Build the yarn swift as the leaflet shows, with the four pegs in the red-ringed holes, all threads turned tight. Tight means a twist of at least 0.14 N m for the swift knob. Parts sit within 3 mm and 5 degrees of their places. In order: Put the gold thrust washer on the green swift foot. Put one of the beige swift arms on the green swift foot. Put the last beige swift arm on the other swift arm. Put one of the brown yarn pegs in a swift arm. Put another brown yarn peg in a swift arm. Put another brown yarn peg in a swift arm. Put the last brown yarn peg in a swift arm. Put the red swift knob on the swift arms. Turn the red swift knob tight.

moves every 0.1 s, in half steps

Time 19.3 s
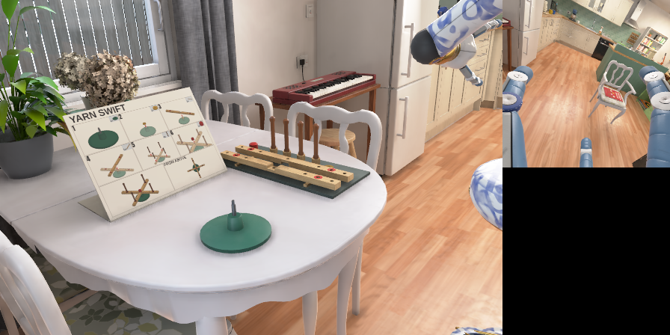C522 R636533515571515569568512428142t500418647i571541647m429541647e627482411

hold
B502501500
B508502500
B515505500
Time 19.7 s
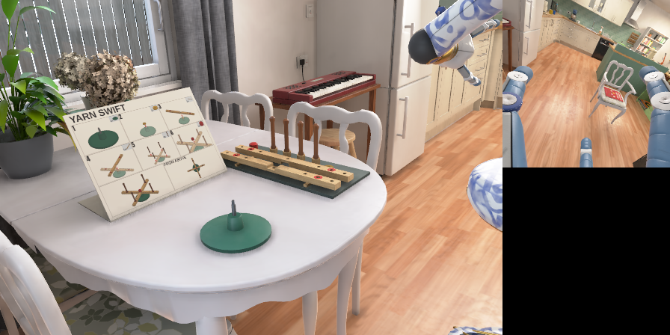C522 R634533516571515569568512428142t500418647i571541647m429541647e626482412

B523507500
B529509500
B534511500
B539513499
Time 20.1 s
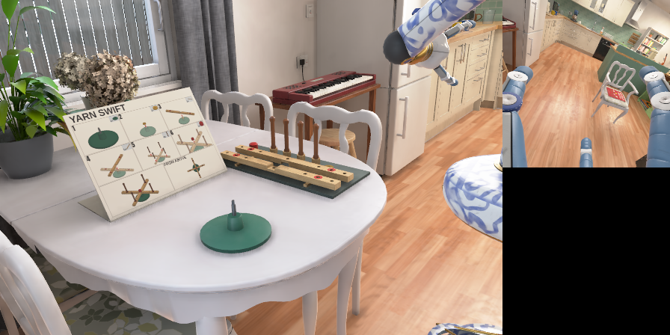C522 R620533521571515569568512428142t500418647i571541647m429541647e614482417

B544514499
B546514500
B546514500
B545514499
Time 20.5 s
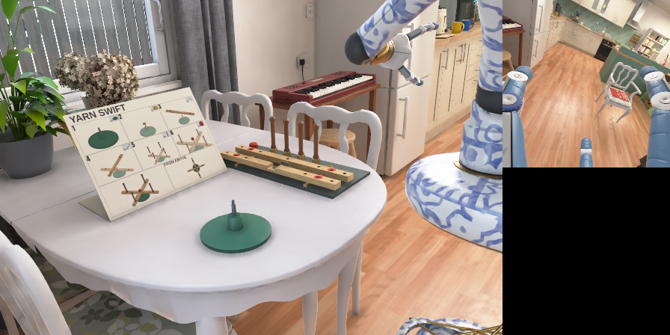C522 R603533528571515569568512428142t500418647i571541647m429541647e594482424

B544514499
B540513500
B536511500
B530509500
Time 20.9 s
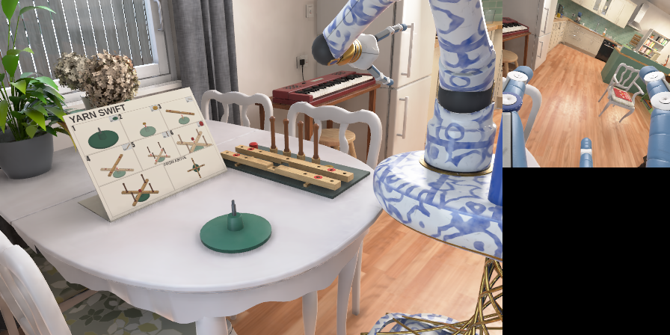C522 R584533535571515569568512428142t500418647i571541647m429541647e577482431

B523508500
B516506500
B509503500
hold
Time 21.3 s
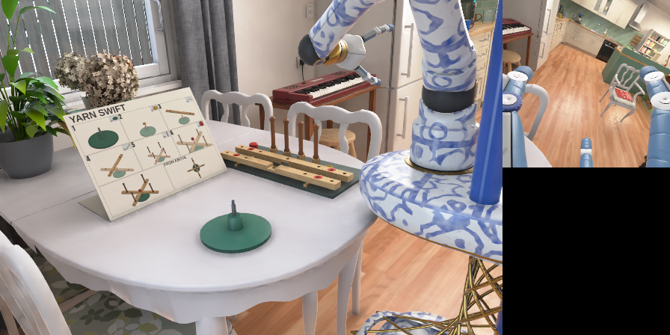C522 R578533537571515569568512428142t500418647i571541647m429541647e570482434

hold
hold
hold
hold
hold
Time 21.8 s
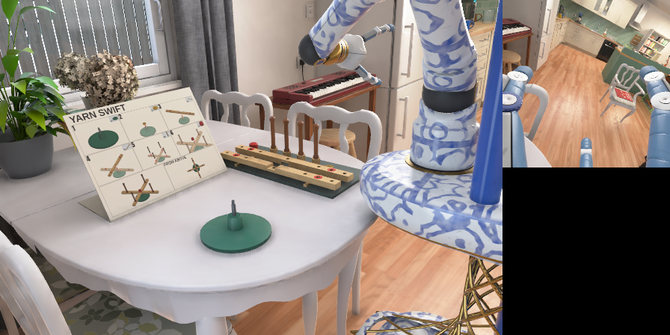C522 R578533537571515569568512428142t500418647i571541647m429541647e570482434

hold
hold
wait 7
R499508507501502508500t500505500i495497500m505497500
R498520514498502517500t500511500i491495500m509495500
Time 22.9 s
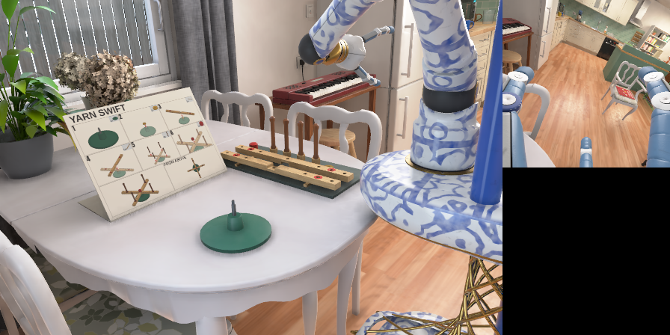C522 R578535538571518568567515427141t500421647i568539647m432539647e569482434

R498532520499504526500t500511500i490494500m510494500
R499540523499506531500t500509499i491495499m509495499
R499546523499506534500t500507500i491495500m509495500
R497548521498508536500t500506500i490495500m510495500
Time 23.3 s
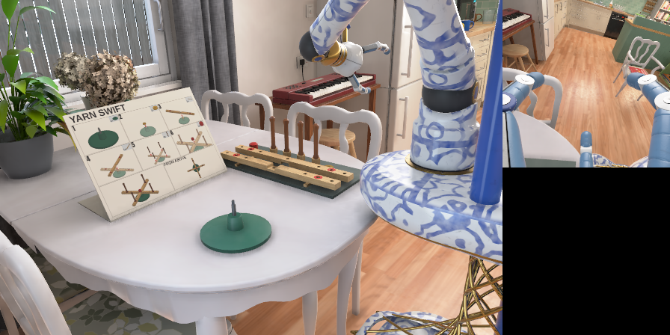C522 R578545543568535565558529424114t500434647i556532647m445532647e568480440

R497548519497508537500t500506500i490494500m510494500
R494546519497510537500t500506500i490494500m510494500
R492544515498512536500t500507500i490494500m510494500
R491542513496512534500t500508500i490494499m510494499
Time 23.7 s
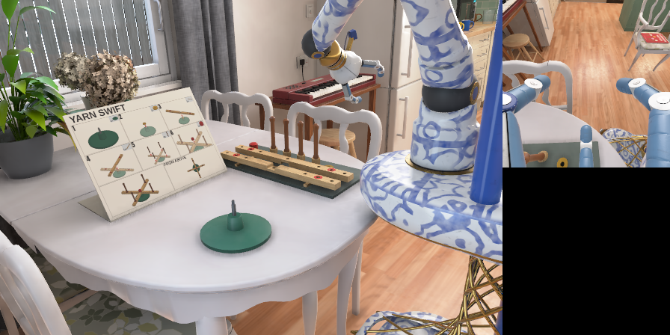C522 R577554546562551559544540420093t500440647i545526647m455526647e567478447

R489542512495512533500t500509500i490494495m510494495
R489540512494514534500t500509500i490494491m510494491
R486538509494516534500t500509500i489494487m511494487
R486538507495516533500t500510497i490495491m510495491
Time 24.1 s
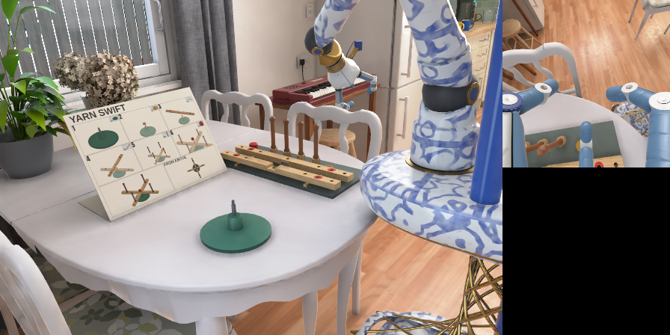C522 R573565549552570549521546414061t500453647i529517636m471517636e568475456

R485536505493516532500t500511492i496498495m504498495
R483532504493518532500t500512488i497498498m503498498
R483530504492520530500t500512489
R482528503492520530500t500507498i497498499m503498499
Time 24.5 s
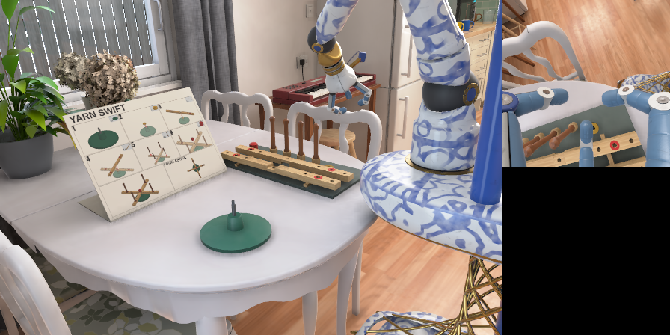C522 R570572549543581540501544410046t500467635i526515633m474515633e569473464

R479526503489520530500t500499504i495497498m505497498
R479524500490520529500t500496502i500500501m500500501
R477520499489522528500t500501496i501501501m499501501
R476516497487522526500i502501501m498501501
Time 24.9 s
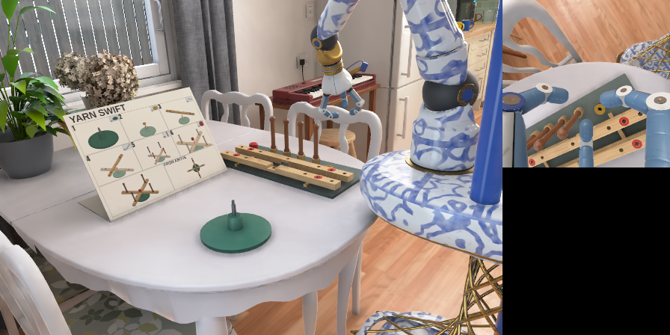C522 R564578549528592526475533409043t500468635i524514633m476514633e571471471

R477514499487522526500t500502498i498499499m502499499
R476512497487524526500t500501499i501500500m499500500
R474510496486524525500t500500499i499499499m501499499
R474508496484524524500t500502498i497498498m503498498
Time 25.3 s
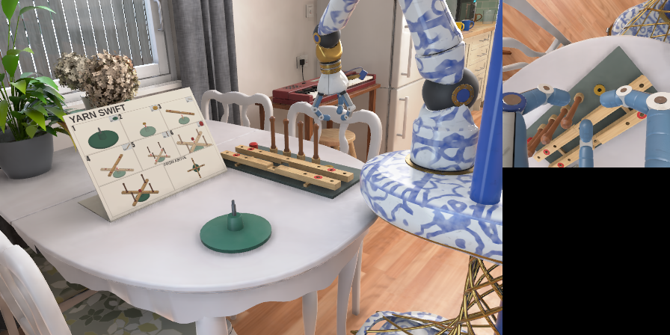C522 R559581548516598515456520412041t500470633i524514632m476514632e573471478

R473504497483524522500t500501499i501501500m499501500
R474500499484522521500t500501500e487508518
R480498498488516516500e485508508
R484498497491512511500e489506506
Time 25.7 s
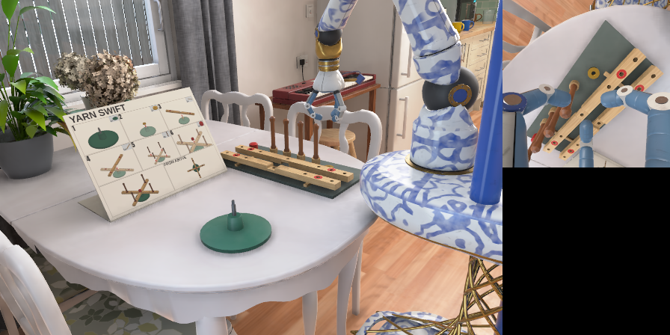C522 R553581547502600502440502420042t500471632i524514632m476514632e570472481

R493498499495506506500e495504506
hold
hold
R503522497500502500500e480510501
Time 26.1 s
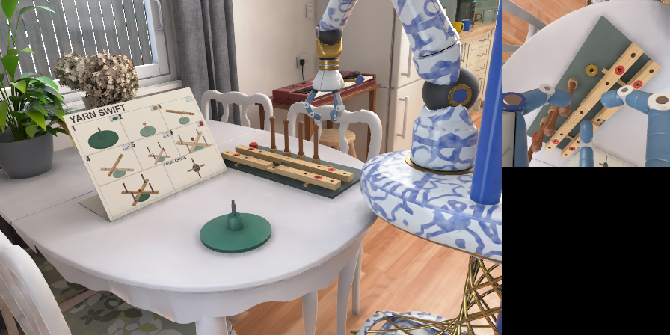C522 R552582547500600500439500421042t500471632i525514632m475515632e570473482

R502546494500504500500e460520502
R501566493501506498500e445532508
R502582494501508498500e439540515
R502588494502510501500e439546521
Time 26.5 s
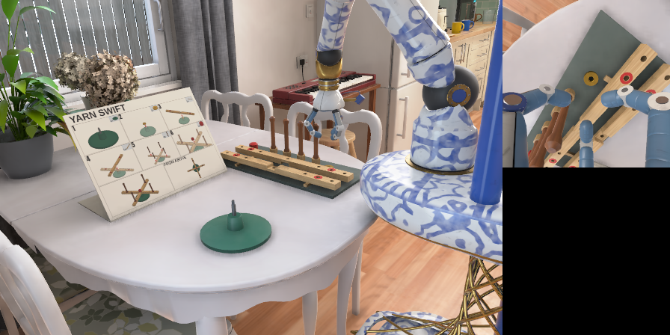C522 R552598546501600500435501424042t500471632i525514632m475515632e558479484

R502584494502508501500e442548521
R504566493503506500500e453542514
R502544494502506501500e468532506
R501522498
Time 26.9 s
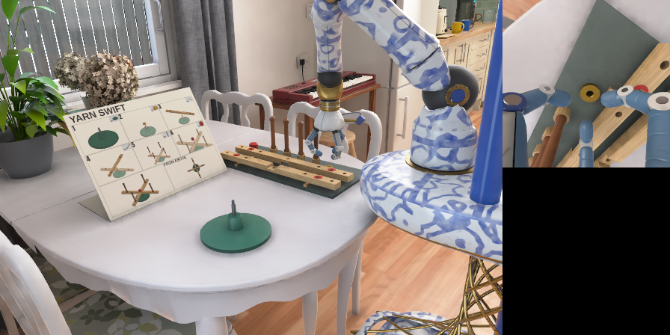C522 R553610544501600501431501427042t500471632i525514632m475515632e547489487

hold
hold
hold
R500512500501494498500
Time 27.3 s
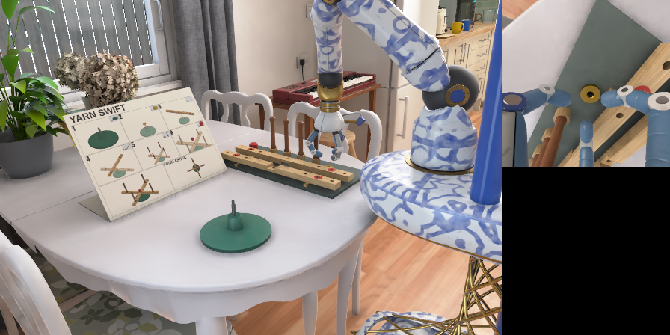C522 R553611545500600501432501427042t500471632i525514632m475515632e547489487

R498524499501492498500
R498528499500494500500
R501526498e482520508
R501524498e477524501
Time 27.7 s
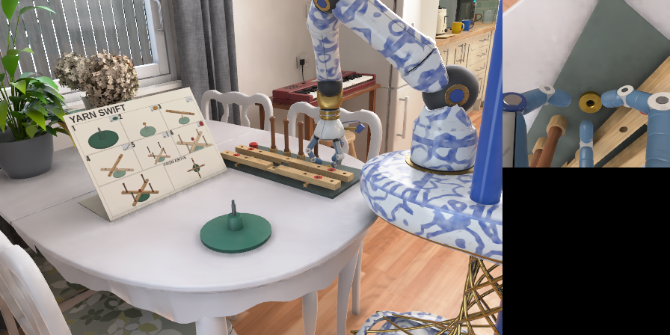C522 R553617544501600501434502425042t500471632i525514632m475515632e544493490

R498522499e480522501
R500518500e486518501
R502514501e487516499
hold
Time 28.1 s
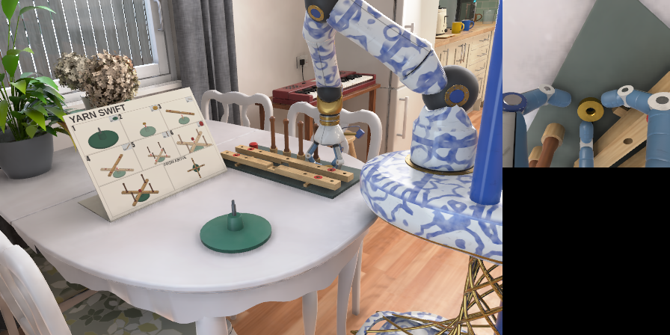C522 R553621544501600502434502425042t500471632i525515632m475515632e541498490

hold
Rt500504500i498499501m502499501
Rt500506500i497498501m503498501
hold
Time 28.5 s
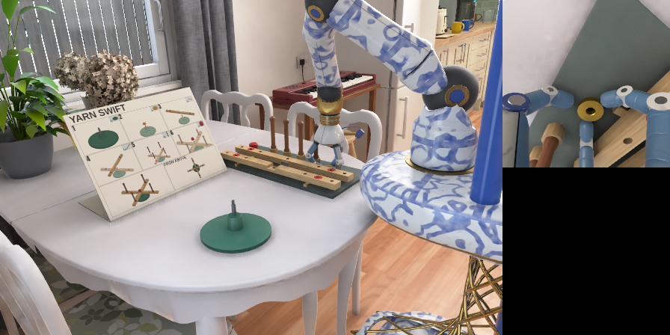C522 R553621544500600502434502425037t500475632i524514632m477514633e541498490

Rt500504500i496497500m504497500
Ri496497500m504497500
Rt500502500i496497500m504497500
R500502500t500502500i501500500m499500500
Rt500503500i501501500m499501500
